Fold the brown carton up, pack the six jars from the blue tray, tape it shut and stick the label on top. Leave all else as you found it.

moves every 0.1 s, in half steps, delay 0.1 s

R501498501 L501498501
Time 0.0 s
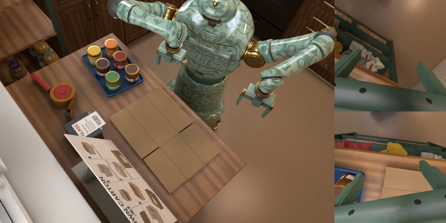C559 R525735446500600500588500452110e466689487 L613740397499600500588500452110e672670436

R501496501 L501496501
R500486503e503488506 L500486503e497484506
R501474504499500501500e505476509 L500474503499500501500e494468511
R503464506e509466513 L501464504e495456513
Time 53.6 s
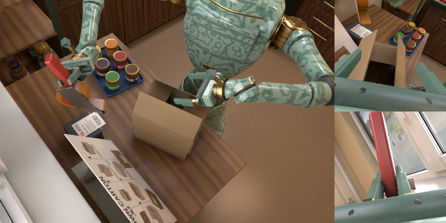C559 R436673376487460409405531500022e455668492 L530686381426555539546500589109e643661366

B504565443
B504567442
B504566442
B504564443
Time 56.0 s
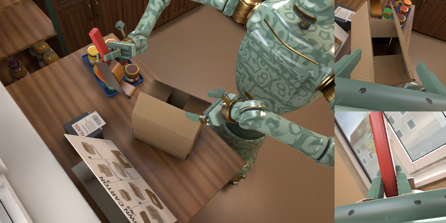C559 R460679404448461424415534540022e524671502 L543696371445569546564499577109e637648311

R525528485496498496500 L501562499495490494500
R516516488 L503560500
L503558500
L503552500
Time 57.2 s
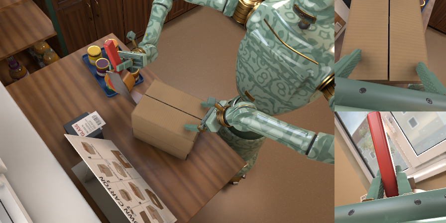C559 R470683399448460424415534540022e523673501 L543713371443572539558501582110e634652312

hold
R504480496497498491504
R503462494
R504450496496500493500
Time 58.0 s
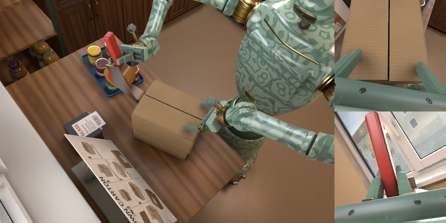C559 R472671398449460424414531541023e525667503 L543713371443572539558501582110e634652312

R588436456524498552500e504458499
R612452444526498560500e500476492
R626478439531498565500
R631500438529498563500
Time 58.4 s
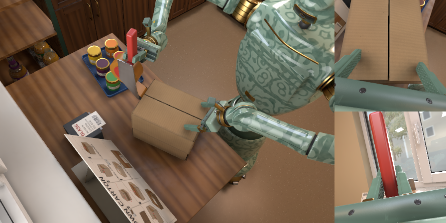C559 R488661391463458417410494543022e525661503 L544713371443572539558501582110e634652312

R625516440528498562500e493490466
R609534447524498555500e491492462
R591544456521498546500e491500462
R565546469515498530500e491516473
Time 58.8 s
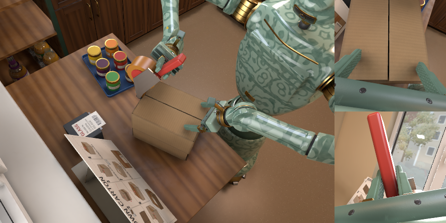C559 R513665379482464408424445536023e524658497 L544713371444573539558500582109e634652312

R545542477508498517500
R545524477503498506500
R553508475499498499504
R537498481
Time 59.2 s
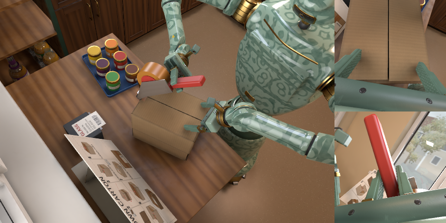C559 R525673373489470405437429530024e522660491 L543714371444573539558500582109e634653312

R513500493497500494504
hold
hold
hold
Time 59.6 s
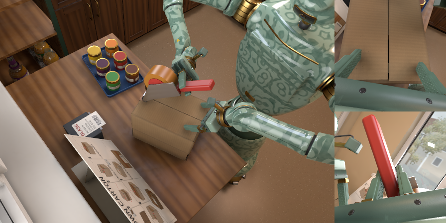C559 R530673371489470405436429530024e522660488 L544714371444573539558501582109e634653312

hold
L500490500
L499474496500502497460
L488472481496518496460
L478482468493534493460
L470490459497546497460e475558499
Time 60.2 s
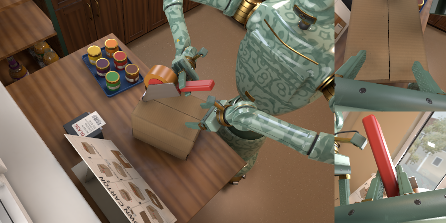C559 R530673371489470405436429530024e522660488 L543710369447574541562501579077e634653312

L466494452507550504460
L470502451517548512482
L474510458522540515500
L480520470518528513500
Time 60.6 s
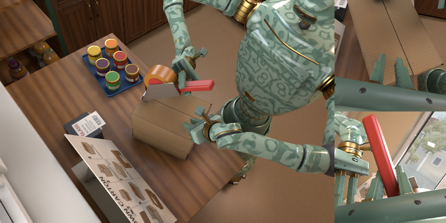C559 R530673371489470405436429530024e522660488 L536709358465570562586499550020e626669313

L489530486
R511502495 L497530497
R540504481499498499500
R565506469500500500500e496502446 L501510499
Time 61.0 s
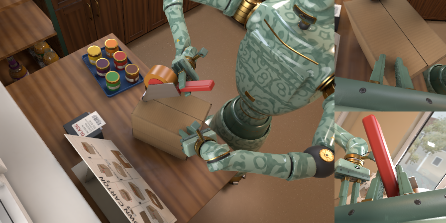C559 R532673370489470405437429530024e522660485 L534714356468564570591500542020e624673314

R570508464500500503500e498502436
R573508464500500503500e499506432
R572508465500498503500e502510432
R573508467501498501500e505510432
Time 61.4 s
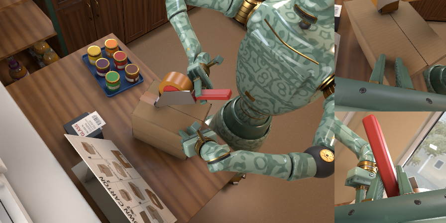C559 R547675363490472405440425529024e522660471 L534714356467564570591500542020e624674314

R572508465501500501500e509514428
R572508465501500501500e511516430
R572506465500498503500e516518427
R573506467500498503500e521520426
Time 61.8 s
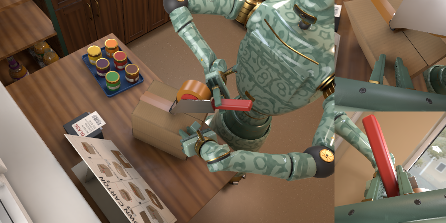C559 R561676357491474404443423527024e523661460 L534714356467564570591500542020e624674314

R572508465500500503500e525520424
R572508465500500503500
R572506465500500503500
R567508470501500504500
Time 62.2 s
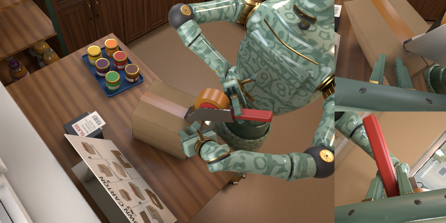C559 R578678348492475404447419525024e530665441 L534714356467564570591500542020e624674314

R559510475503498506500
R546516479504498507500
R536524483504500507500
R523530489503500506500
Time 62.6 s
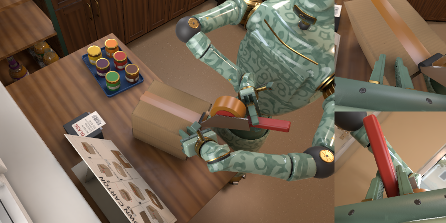C559 R589681343494478403452415522024e536668431 L534714356467564570591500543020e624674314

R509534497501500504500
R494524503
R486514508503500506500e493488510
R484506509
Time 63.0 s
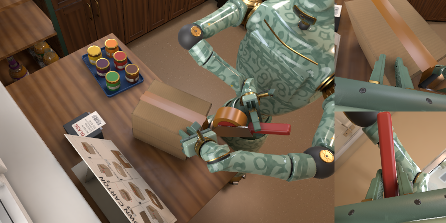C559 R591688342494478403454414522024e536671431 L534714356467564570591500543020e624674314

hold
R496498501
hold
hold
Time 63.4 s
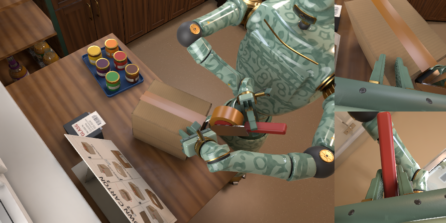C559 R589688343495479402454414521024e536670432 L534714356467564570591500543020e624674314

hold
R496498501
R493498504
R493498504
hold
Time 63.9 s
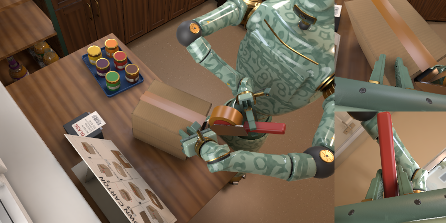C559 R588688344495479402454414521024e535669433 L534714356467564570591500543020e624674314

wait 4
R497500500
hold
hold
R500498500501498504500
hold
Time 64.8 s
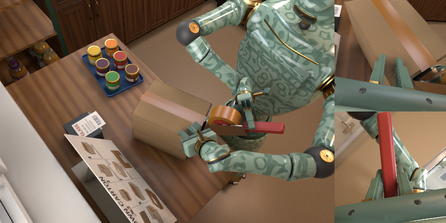C559 R587688344494479402454414521024e535670433 L534714356467564570591500543020e624674314

R499498501
R494500503
R493500504501500504500
hold
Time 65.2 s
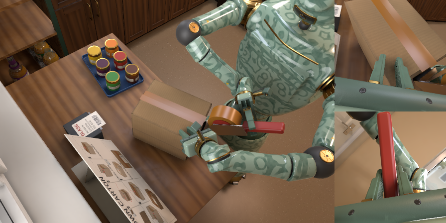C559 R587688344495479402454414521024e535669433 L534714356467564570591500543020e624674314

hold
hold
R499510501
R499522501
R499530501
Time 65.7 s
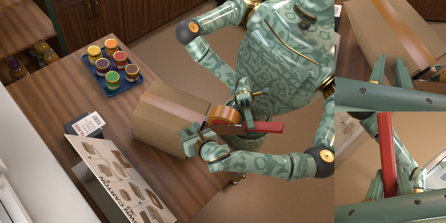C559 R587689344495479402454414521024e534671433 L534714356467564570591500543020e624674314

R494524503501500501500
R480496511495500489500
R463466519487500474500
R454454524484500468500
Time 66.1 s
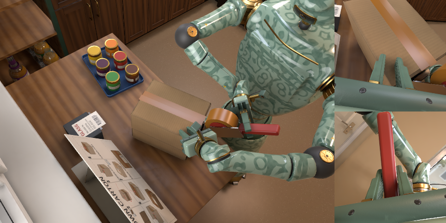C559 R584691345493476403448418524024e532675437 L534714355467563570591500543020e624674314

R453456523484500468500e476506542
R456462520487500471500e480504538
R460468519488500476500e485508533
R474480513493500487500e491506522
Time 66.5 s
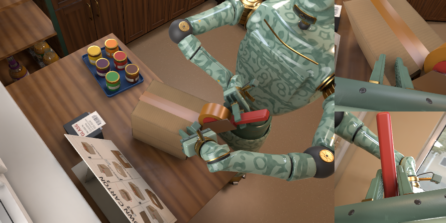C559 R574682350486467407429437533024e528678445 L534714356467563570591500543020e624674314

Re497498508
R497500500500500503500
hold
hold
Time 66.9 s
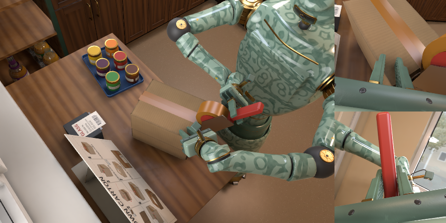C559 R572681351484466408426442535024e527679446 L534714356467564570590500543020e624674314

R520484498500496500490 L503484497497498500500
R536462494497494497500 L506460489497496500500
R523432501495496491490e505478490 L515446469499496501500
R494412511492498483490e494466511 L526452448
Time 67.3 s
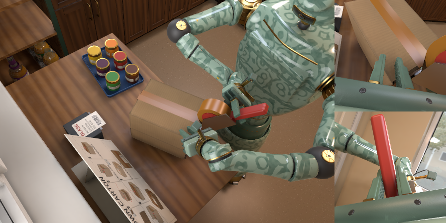C559 R576676350485465408424445533021e528677444 L534709354466564569590500544020e627670312

R465400519489498477490e486462532 L530460433
R447400517489502474490e485464536 L535468432500496500500
R414430504499516476500e489472532 L564486457507484504500
R383468489509532480500e491482528 L598504488514472509500
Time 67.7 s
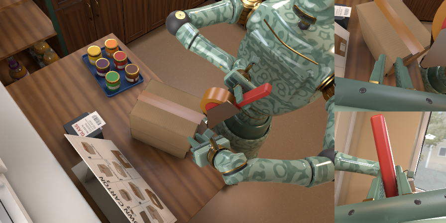C559 R567656353477462410415462537022e525670451 L541701340463564568588500547020e638668307

R366488489515540481500e494488522 L616514501517466512500
R359494498515544478500e497490514 L617522505518466513510
R354500511515546475500e495492515 L610538506515472510500
R352504521514546474500e497494514 L603552505512482507500
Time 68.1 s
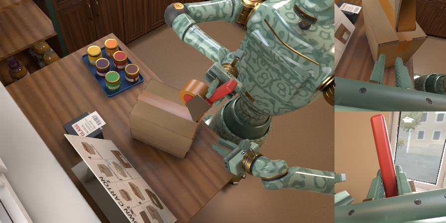C559 R539654352448477418423471557022e524668455 L565705340442552563574501567030e673675301

R357512535512546472500e495498515 L598570502507490504500
R363520547511546471500e495502515 L592586499506494503500
R368526558511548468500e495506515 L586592498504496502500
R373534567508548465500e497508511 L585594497503498503500
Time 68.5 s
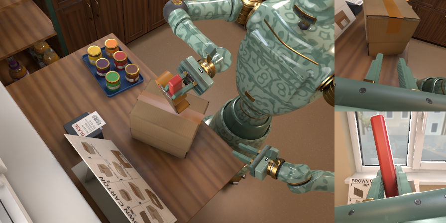C559 R509657359421497439440480578022e523668459 L585721340435546561568500573030e693679306

R382542578507546463500e495510515 L585594497503498503500
R393544582504544463500e495510518 L585594497503496503500
R433530557502530476500 L585594497501496501500
R475512523502514490500 L582590497501496501500
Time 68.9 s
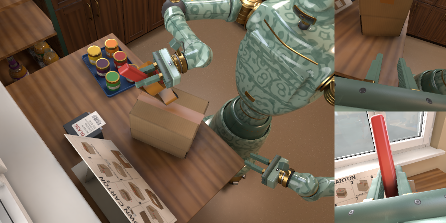C559 R485665374409521466463490592022e522670463 L603741339433543560566500575030e704680310

R498502504 L554560496
L523524498
hold
R501498501501500499500
